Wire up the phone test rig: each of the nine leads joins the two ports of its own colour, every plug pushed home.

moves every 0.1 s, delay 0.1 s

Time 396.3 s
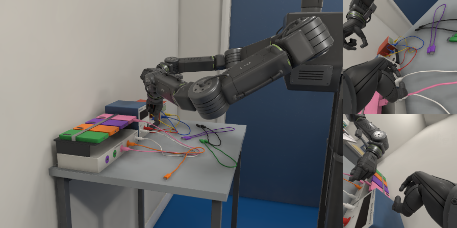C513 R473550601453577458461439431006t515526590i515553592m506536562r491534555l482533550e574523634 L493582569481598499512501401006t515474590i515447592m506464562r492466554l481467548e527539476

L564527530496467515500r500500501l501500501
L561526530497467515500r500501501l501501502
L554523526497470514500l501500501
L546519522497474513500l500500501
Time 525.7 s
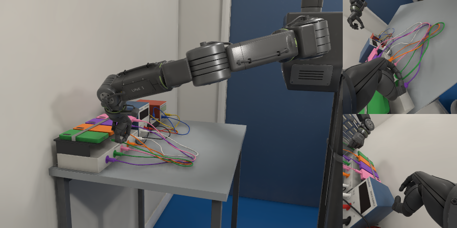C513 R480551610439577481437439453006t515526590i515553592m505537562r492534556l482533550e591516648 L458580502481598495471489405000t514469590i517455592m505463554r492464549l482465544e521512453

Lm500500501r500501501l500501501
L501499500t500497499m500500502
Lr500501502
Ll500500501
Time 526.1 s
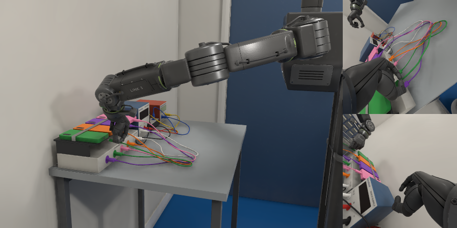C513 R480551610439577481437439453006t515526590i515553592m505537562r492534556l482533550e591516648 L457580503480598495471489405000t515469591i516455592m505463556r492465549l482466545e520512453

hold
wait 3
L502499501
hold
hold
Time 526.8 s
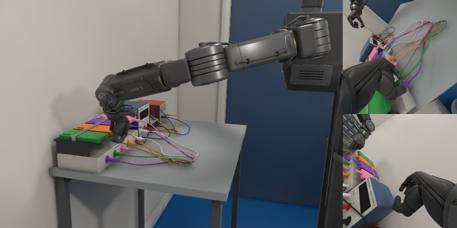C513 R480551610439577481437439453006t515526590i515553592m505537562r492534556l482533550e591516648 L457580503480598495471489405000t514469591i516455592m505463556r492465551l482466546e520512453

L501499500
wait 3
L501499500501500500500
L500499500504500499500
L498498500508500499500
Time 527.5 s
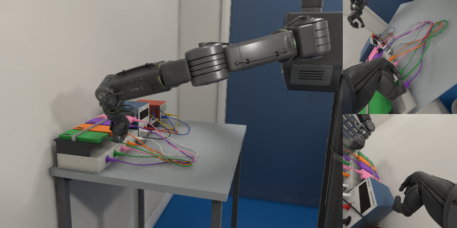C513 R480551610439577481437439453006t515526590i515553592m505537562r492534556l482533550e591516648 L457580503480598496471491405000t514469591i516455592m505463556r492465551l482466546e520513453

L497498499512500499500
L496498499512500499500
L497499499511500499500
L498499500507500500500
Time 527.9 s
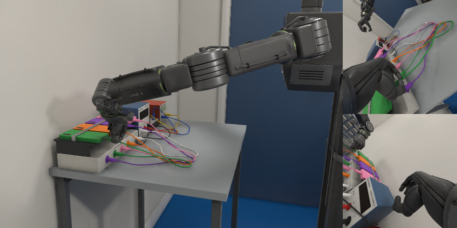C513 R480551610439577481437439453006t515526590i515553592m505537562r492534556l482533550e591516648 L455579503482598509470503405000t514469591i516455592m505463556r492465551l482466546e521516454

hold
hold
hold
hold
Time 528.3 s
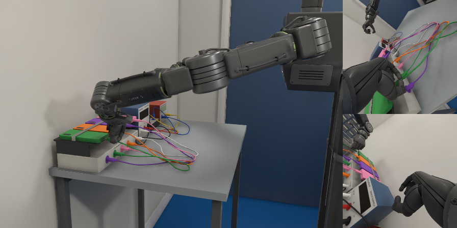C513 R480551610439577481437439453006t515526590i515553592m505537562r492534556l482533550e591516648 L455579504482598512470506405000t514469591i516455592m505463556r492465551l482466546e521517455

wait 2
L501498500
L499498501
L498498501
L498499501
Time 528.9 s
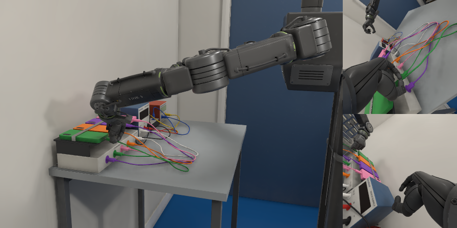C513 R480551610439577481437439453006t515526590i515553592m505537562r492534556l482533550e591516648 L454579504482598512470506405000t514469591i516455592m505463556r492465551l482466546e521517456

L498498501
L499498501
L499496502
L498496502
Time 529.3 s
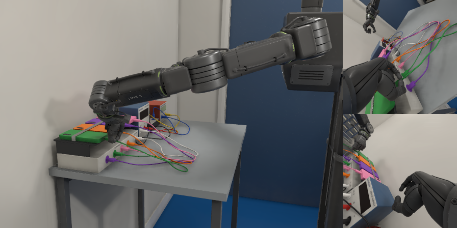C513 R480551610439577481437439453006t515526590i515553592m505537562r492534556l482533550e591516648 L454579504482598512470506405000t515469591i516455592m505463556r492465551l482466546e520517457

L498496501
L497497501
Lt500496498i501504498
Li501505498r500499499l501500499
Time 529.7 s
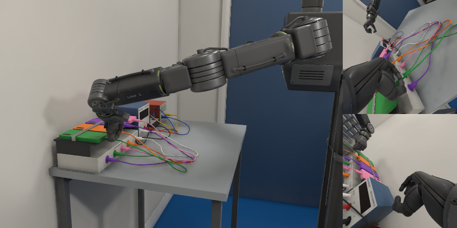C513 R480551610439577481437439453006t515526590i515553592m505537562r492534556l482533550e591516648 L453578504482598512470506405000t516469591i516455592m505463556r492465551l482466546e520517459

Li500505497m500500499
Li500505497r500499498
Lt499495498m500500498l500499499
hold
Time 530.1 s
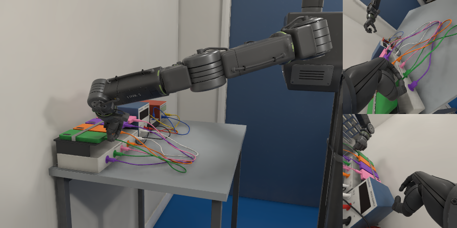C513 R480551610439577481437439453006t515526590i515553592m505537562r492534556l482533550e591516648 L453578504482598512470506405000t516469591i516455592m505463554r492464549l482465544e520517459

Lt499494497i501506496r500500499
L499499500t500493497m500500499r500500499l500500499
L498499501r500499498
L497499502m500500499l500500499
L496500501
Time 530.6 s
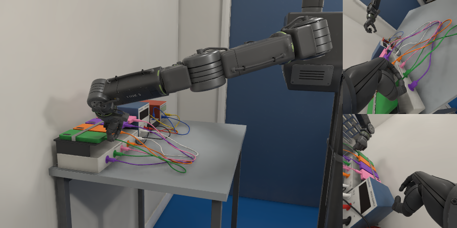C513 R480551610439577481437439453006t515526590i515553592m505537562r492534556l482533550e591516648 L452578505482598512470506405000t516469591i516455592m505463553r492464547l482465543e519517460

L496500500
L496500499
L496500499
hold
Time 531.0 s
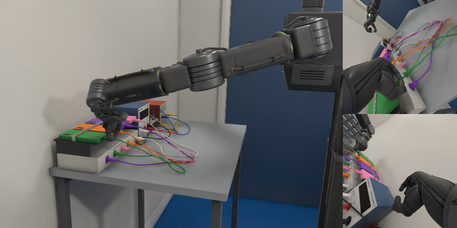C513 R481551610439577481437439453006t515526590i515553592m505537562r492534556l482533550e591516648 L452578505482598512470506405000t516468591i516454592m505463553r492464547l482465543e519517463

L496499499
hold
hold
L497500500
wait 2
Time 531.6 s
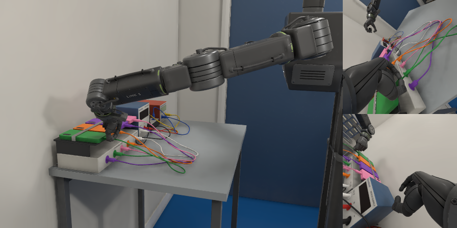C513 R480551610439577481437439453006t515526590i515553592m505537562r492534556l482533550e591516647 L452578505482598512470506405000t516468590i516454592m505463553r492464547l482465543e519517463

hold
R500502501500503499500 L498499499t499496498i501506498
R501504503499507497500 L500499499t500498499i500502499
R504507507499514494500 L502499499t500501500i500499500
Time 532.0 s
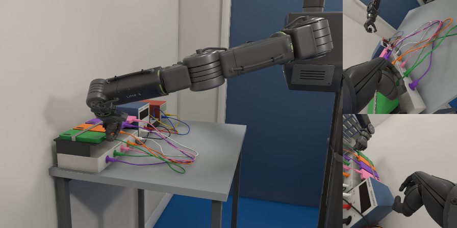C513 R480552610440578483434440456006t515526590i515553592m505537562r492534556l482533550e591515648 L452578505482598512470506405000t516469591i516454592m505463553r492464547l482465543e519517462

R507511512498521492500 L503499499t500501500i500498500
R510514518498528490500 L504497499t500502500i500498500
R512516523498532488500 L506494497t500503500i500497500
R514517527498535487500e483460491 L511484494t500505500i499494500m500500501r500501501l500500501
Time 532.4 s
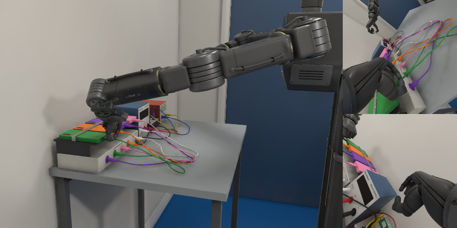C513 R483557616446584498417447481006t515526590i515553592m505537562r492534556l482533550e587499649 L452577504482598512470506405001t516471590i516451592m505463553r492464547l482465543e519516459

R514517527498535486500e486480492 L517472489t499504500m500501505r500500503l500501503e506484467
R514517525497535486500e490497495 L522460480t499502500m500500505r500501504e512477456
R514517524495534487500e493507495 L527452472i500499500m500500505r500503504l501502504e518475451
R514516524493534488500e493512497 L528452467t499500500m500500505r500502504l500500503e521476453
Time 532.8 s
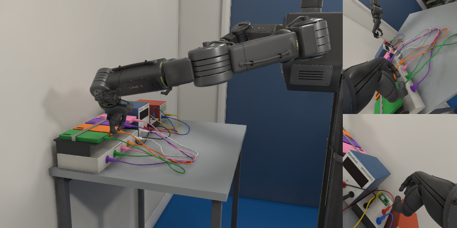C513 R487562624459591511410458514006t515526590i515553592m505537562r492534556l482533550e584495647 L458566499481598512470506405006t515474590i515447592m505463558r492465551l482466546e524510444

R514516525491534490500e492510496 L526455467t499503500i500498500r500501504e521480460
R513514526490535491500 L520465473t499508500i499492500l500500501e516484472
R513514527489535492500 L514475481t498513501i498487500r500500502l501501502
R513514527489534492500 L508486490t498516502i498484502
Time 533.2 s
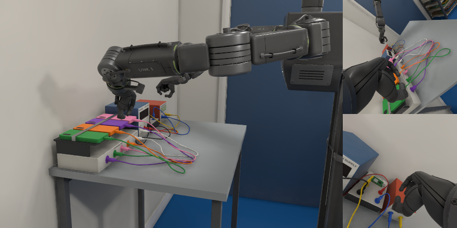C513 R492568635476596514423473557006t515526590i515553592m505537562r492534556l482533550e582497646 L465553489481598512471506405020t514483591i514437592m505463562r492466555l482467549e530504432

R513514527488534493500 Lt499515505i499486505
R512515526488534494500e489508493
R512516525488534496500e488508492 Lt500505503
R512519524488534498500e489510492
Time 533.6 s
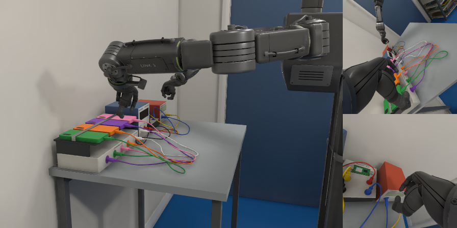C513 R497573643487599507450487586006t515526590i515553592m505537562r492534556l482533550e580500644 L466552488482598512470506405038t513495596i513426597m505463562r492466555l482467550e531503431

R512520523487534500500
R513523522487534501500
R512523522487534502500
R512524522488534503500
